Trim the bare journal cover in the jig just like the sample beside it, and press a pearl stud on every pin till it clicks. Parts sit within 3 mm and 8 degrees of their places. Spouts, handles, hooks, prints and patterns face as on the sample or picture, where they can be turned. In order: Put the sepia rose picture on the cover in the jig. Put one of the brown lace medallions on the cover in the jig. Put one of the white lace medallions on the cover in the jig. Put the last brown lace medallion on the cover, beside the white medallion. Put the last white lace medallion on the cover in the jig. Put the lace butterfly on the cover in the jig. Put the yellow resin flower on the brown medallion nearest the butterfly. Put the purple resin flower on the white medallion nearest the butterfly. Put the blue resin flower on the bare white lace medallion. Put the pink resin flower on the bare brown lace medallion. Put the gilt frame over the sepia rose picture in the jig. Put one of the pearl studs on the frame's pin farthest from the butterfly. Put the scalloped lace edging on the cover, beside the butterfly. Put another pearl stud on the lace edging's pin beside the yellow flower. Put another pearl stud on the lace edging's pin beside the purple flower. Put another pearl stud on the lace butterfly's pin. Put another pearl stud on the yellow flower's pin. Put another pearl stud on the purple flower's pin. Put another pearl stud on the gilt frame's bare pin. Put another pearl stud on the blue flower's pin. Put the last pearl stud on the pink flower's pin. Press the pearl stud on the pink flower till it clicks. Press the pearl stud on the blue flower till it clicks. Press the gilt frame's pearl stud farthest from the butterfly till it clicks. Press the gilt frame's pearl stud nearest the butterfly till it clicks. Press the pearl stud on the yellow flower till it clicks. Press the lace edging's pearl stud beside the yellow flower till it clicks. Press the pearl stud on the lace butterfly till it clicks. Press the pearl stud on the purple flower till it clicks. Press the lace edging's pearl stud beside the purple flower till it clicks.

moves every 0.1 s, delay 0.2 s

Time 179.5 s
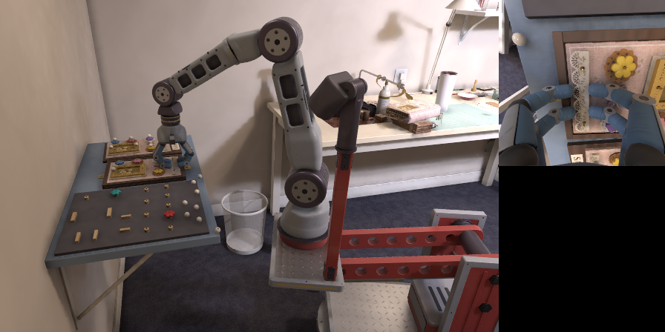C527 R440641527499600499403499477020t518481630i518517630m482518631r482482630e522537505

R500498500r500498501
R500493500i500501500m500501500r500499501
R500487500
R502480498502498501500i500501500m500501500r500501500
R507478496504497501500i500501500
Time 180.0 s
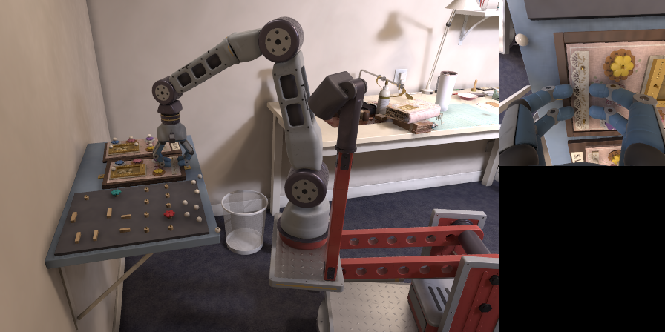C527 R440639527499600499403499477021t518481630i518518630m482518631r482480631e523537505

R517483490506494501500t500500501
R526492485508491502500
R531497482510490503500
R532500482510490503500
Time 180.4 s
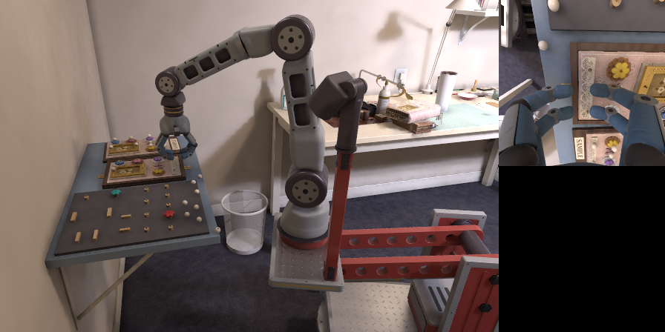C527 R444631524497600506405499470022t518481630i518519630m482519631r482481631e530535502

R530503483509490503500
R527506486508491504500
R518512490506494503500
R508517495503497501500
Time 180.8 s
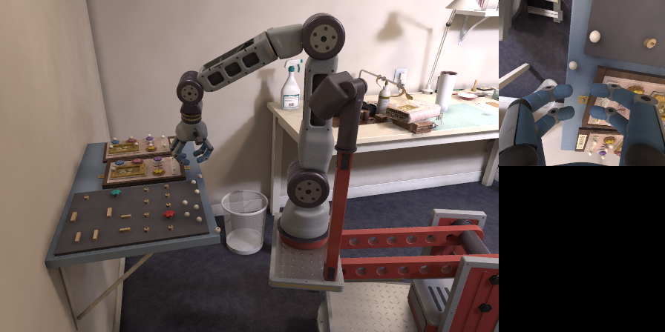C527 R457632517491598519410500456022t518481631i518519630m482519631r482481631e548534498

R502515499501499500500
R501509500
hold
hold
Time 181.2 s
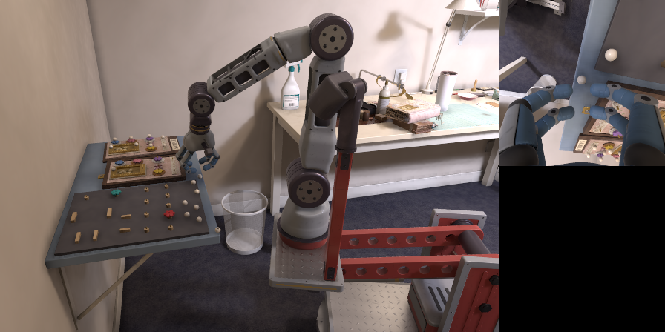C527 R460637516488597523412500452022t518481631i518519630m482519631r482481631e553534498

R500500500
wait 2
R499505501t500501500m500499500
R499510501t500503498i500496498m500496498r500504498
R499510501t500501500i500499500m500498500r500501500
R499507500t500501499i500498499m500498499r500502499
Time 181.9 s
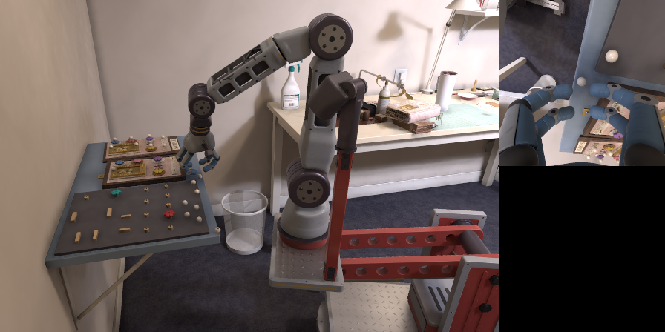C527 R460638516488597523412500452022t518481631i518519630m482519631r482481631e552534498

R500505500t500503499i500495498m500495498r500505498
R500504500t500499500i500500501m500499500r500500501
Rt500502499i500497499m500497499r500503499
Rt500499501i500502502m500503502r500498502
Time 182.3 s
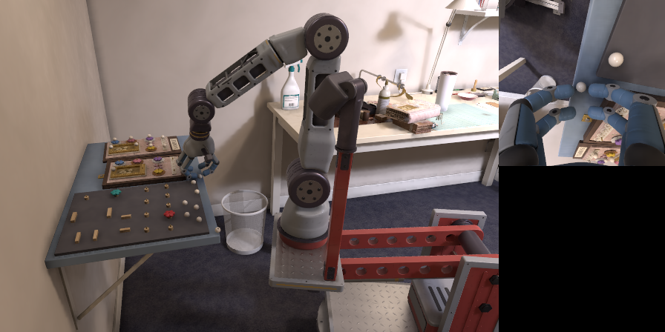C527 R460642516488597523412500452017t518483630i518516629m482515629r482484629e550534498

hold
hold
R500501500t500502500i500499500m500498500r500501500
Rt500506500i500495500m500495500r500505500
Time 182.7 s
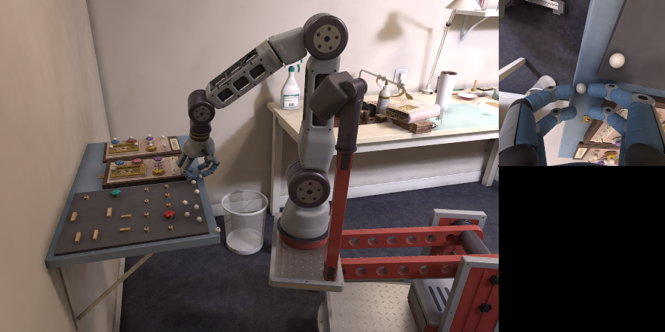C527 R460642516488597523412500452017t518483630i518516630m482516631r482484631e549534498

R500501500m500495500
Ri500495500m500495500r500505500
Rt500498500i500500499m500495500r500505500
Rm500495500r500505500
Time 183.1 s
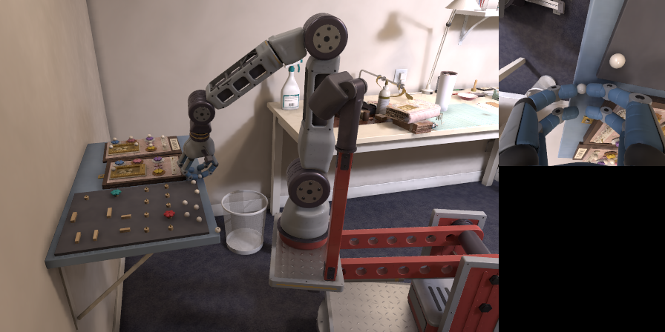C527 R460643516488597523412500452010t518488631i518513631m482512631r482488631e549534499

Ri500501500m500495500r500505500
Rt500502499i500497499m500498499r500502499
Rt500507497i500491496m500493495r500507495
R500499500t500510495i500485492m500488491r500512491
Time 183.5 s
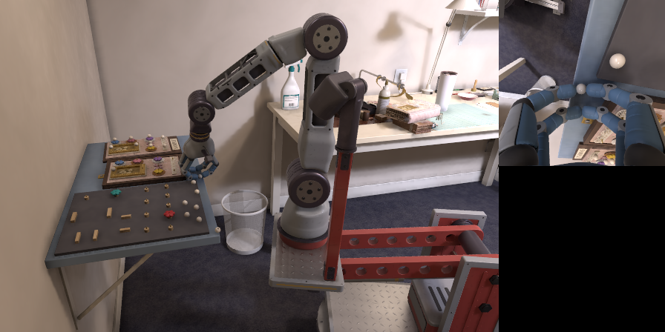C527 R460643516488597523412500452012t518486630i518514631m482507631r482493631e549534498

R500495500t500510494i500485491m500486490r500514490
R500490500t501510495i500485492r500514492
R500481500m500486492
R497475501500499500500
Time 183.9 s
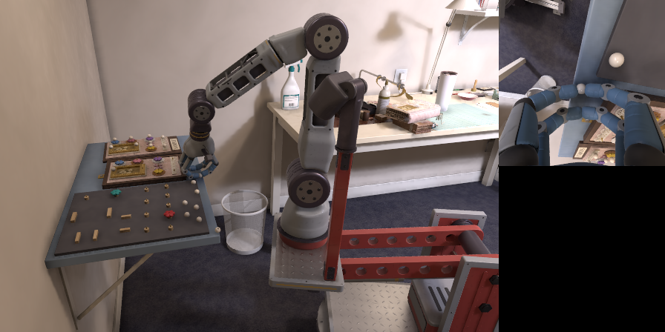C527 R460641516488597523412500452007t518488630i518511630m482506629r482494629e550534498

R484475502500494500500i500484491m500486491
R470481505500489500500
R461490507500487500500
R458498507500487500500
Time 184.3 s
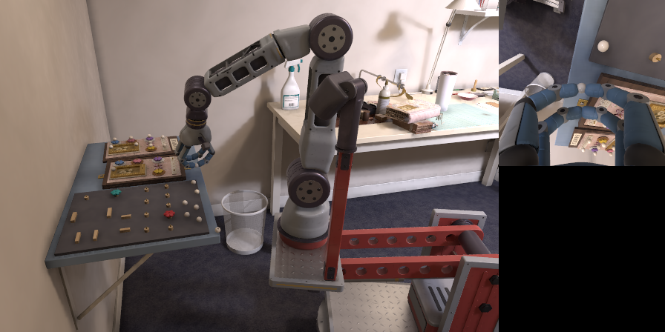C527 R456632517486597522415500447007t519489630i518511631m482506630r482494630e552534498

R465506506500488500500
R476510504500491501500
R488510502500495501500
R496507500
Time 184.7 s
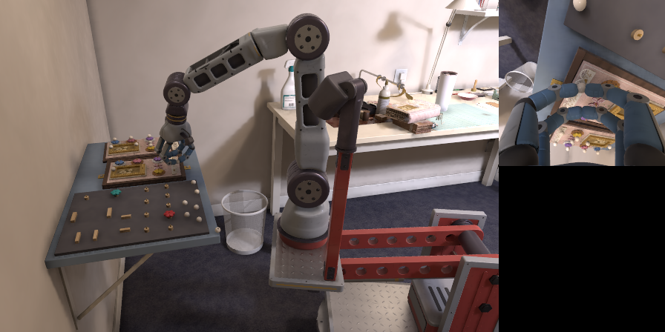C527 R440632519483597519426500433007t519489630i518511631m482506630r482494630e539534499

R500504500
hold
R500500500
hold
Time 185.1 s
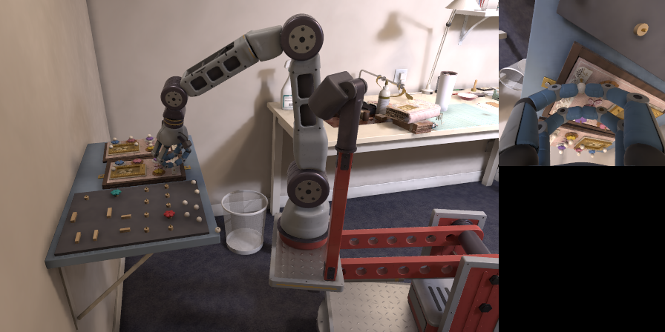C527 R438635520482597518428500431007t519489630i518511631m482506630r482494630e535535500

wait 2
R500501500
R500503500t499510494i501485491
R499504501i501485490
R500504501i501485490
R500504500i501484490
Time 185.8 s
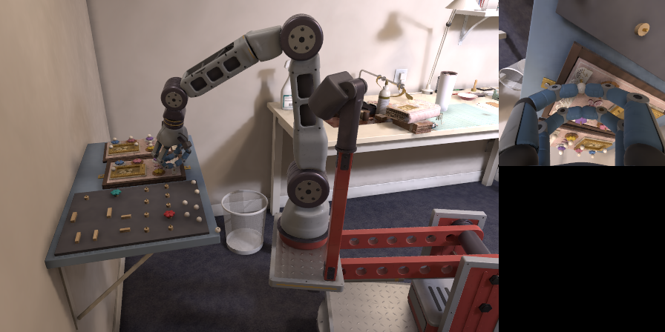C527 R438635520482597518428500431007t519489630i518511631m482506630r482494630e535535500

R500504500i501484490
R500504500i501485490
R500504500i501485490
R500504500i501485490
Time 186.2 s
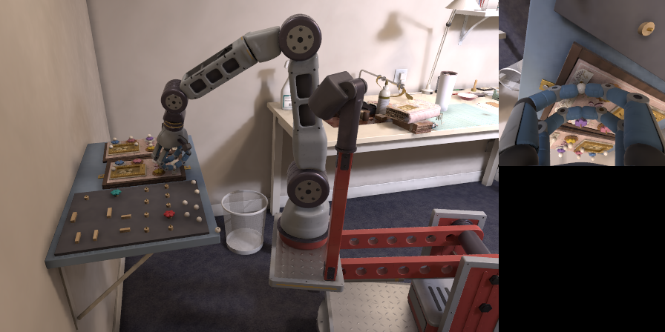C527 R438637520482597518428500431007t518489630i518511631m482506630r482494630e534535500

R500504500i501485490
R500504500i501485491
R500500500i501485491
Rt500509495i501485492
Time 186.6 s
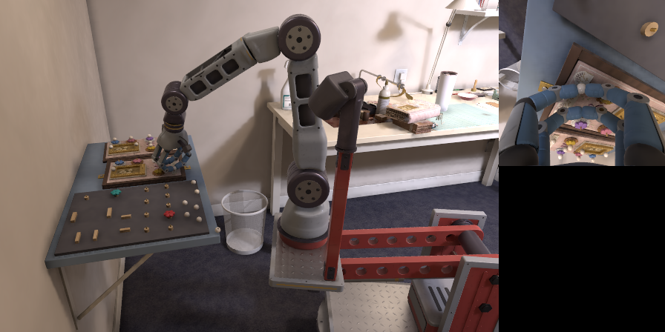C527 R438638520482597518428500431007t518489630i518511630m482506630r482494630e533535500

Ri501485491
Ri501485491
Ri501485491
Ri501485491
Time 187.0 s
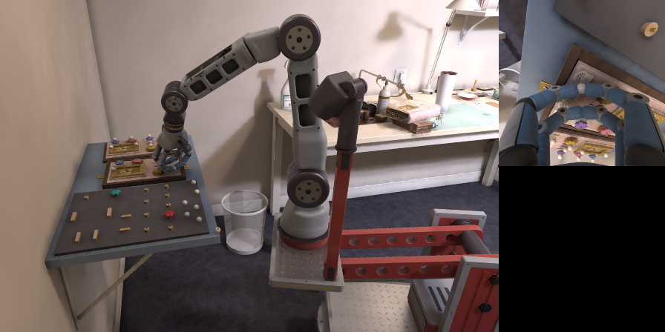C527 R438638520482597518428500431007t518489630i518511630m482506630r482494630e533535500

Rt500508495i501486492m500487492r500512492
R500500500t500504498i501493497m500494497r500506497
Rt500499500i500499500m500499500r500501500
R500499500i500501500m500501500r500499500
Rt500499500
Ri500501499m500501499r500499499
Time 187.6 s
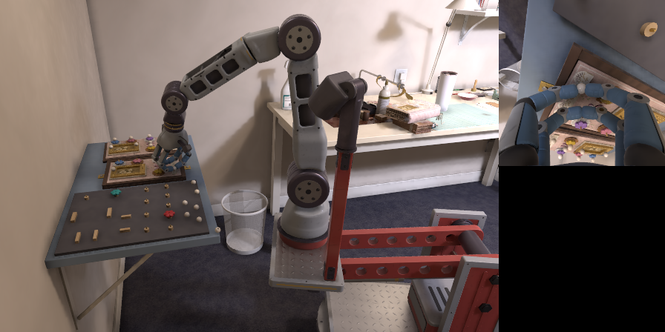C527 R438638520482597518428500431008t518488630i518512631m482506630r482494630e533535500

Rt500498499i500502499m500502499r500498499
Rt500494500i500506500m500506500r500494500
Rm500508500r500492500
Rt501498501i500503501m500507501r500493501
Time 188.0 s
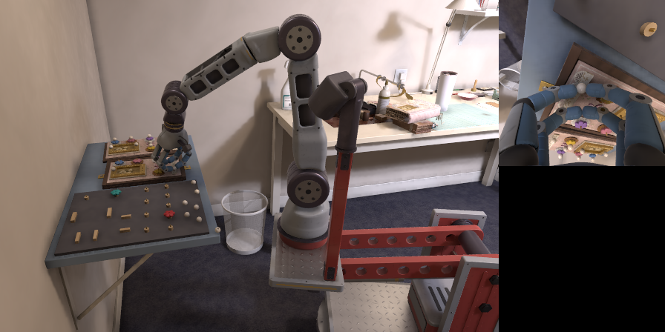C527 R438637520482597518428500431011t518486630i518514630m482508630r482492630e534535500

R500499500t501501500i500499500
R500494500
R500489500
R504486496
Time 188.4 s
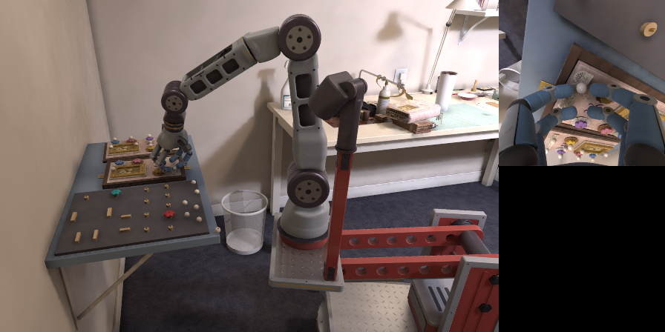C527 R438637520482597518428500431020t518482631i518518631m482515630r482485630e534535500

R510486489
R519488480
R526494473
R530499470
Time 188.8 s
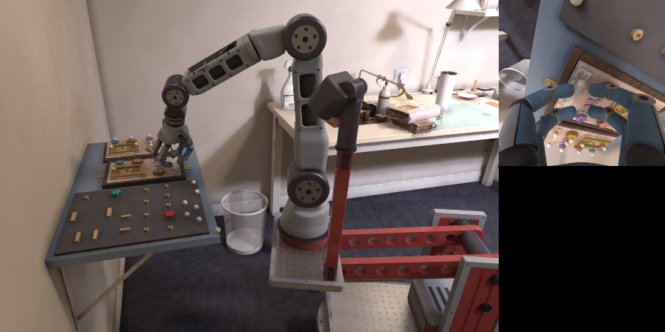C527 R440632518482597519428500431018t519483630i518517631m482516631r482484631e538534499

R529502470
R523507477
R514512485
R507513493
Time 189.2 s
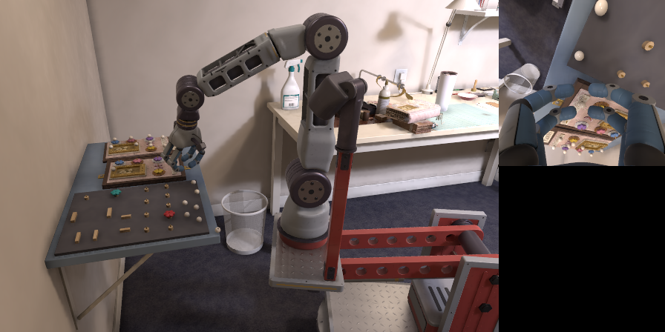C527 R451631506482596519427500431018t519483630i518517631m482516631r482484631e550534499

R502509497
R500504500
hold
hold
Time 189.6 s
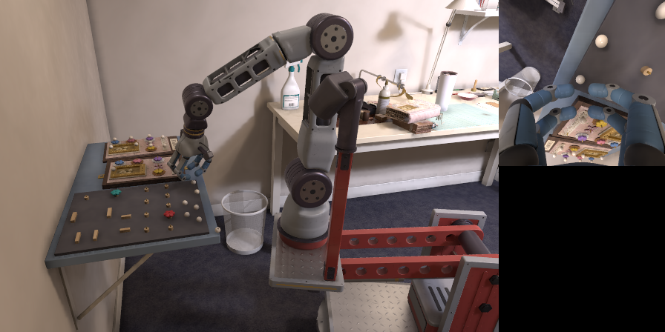C527 R455635501482597519428500431018t519483630i518517631m482516631r482484631e552534499

hold
hold
R501505500
R502510501
R501511501
